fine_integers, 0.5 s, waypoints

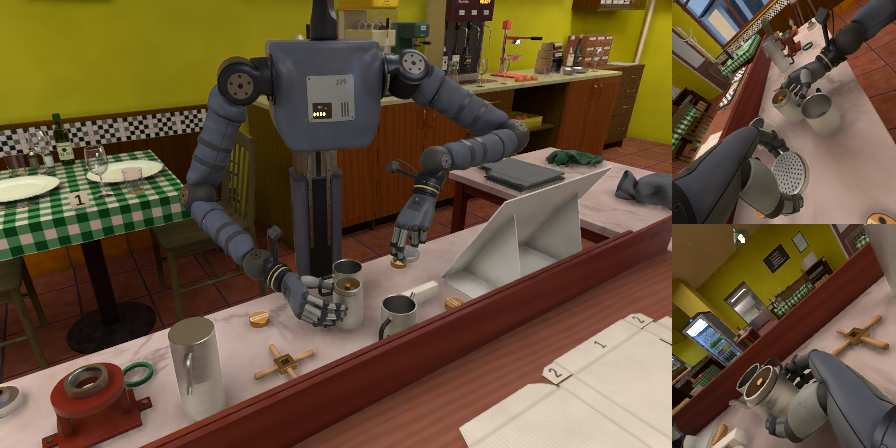R 479 -70 59, 26 94 -21, 96 -26 0, 56, tips 15 11 124, 21 82 126, 4 82 125, -12 79 122, -28 78 110. L 392 112 107, -1 0 -100, -68 74 1, 57, tips 15 -9 125, 24 -80 125, 6 -81 125, -10 -43 56, -22 -42 51. Base. Camera 1258 -274 611, -88 22 -42, 25 97 -1
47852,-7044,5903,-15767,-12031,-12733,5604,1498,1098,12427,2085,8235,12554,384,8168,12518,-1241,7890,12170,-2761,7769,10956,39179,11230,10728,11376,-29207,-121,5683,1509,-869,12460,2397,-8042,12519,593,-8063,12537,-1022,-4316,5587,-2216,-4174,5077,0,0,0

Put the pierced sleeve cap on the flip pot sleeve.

47828,-7069,5912,-15762,-12025,-12735,4151,1697,3820,11919,2064,6638,12342,391,7374,12396,-1227,7605,12153,-2753,7838,10957,46192,-1449,14601,17621,-25907,-86,4204,1646,-3543,12071,2256,-6733,12340,595,-6628,12231,-1029,-4367,5562,-2188,-4167,5051,8,0,-2
